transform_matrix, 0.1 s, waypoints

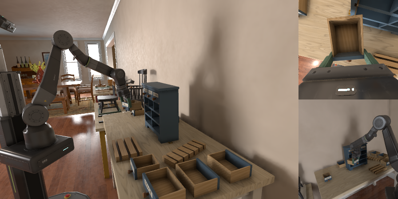R 390 423 974, 10 18 -98, 86 -51 -1, 88. Base. Camera 975 -555 1252, -38 90 -21, 93 38 -4
matrix: 0.496 0.863 0.097 0.390 0.843 -0.505 0.182 0.423 0.206 -0.008 -0.978 0.974; gripper: 0.088
base: 0.000 0.000 0.000

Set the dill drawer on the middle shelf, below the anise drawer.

matrix: 0.655 0.739 0.157 0.415 0.719 -0.674 0.172 0.393 0.233 0.000 -0.972 1.000; gripper: 0.078
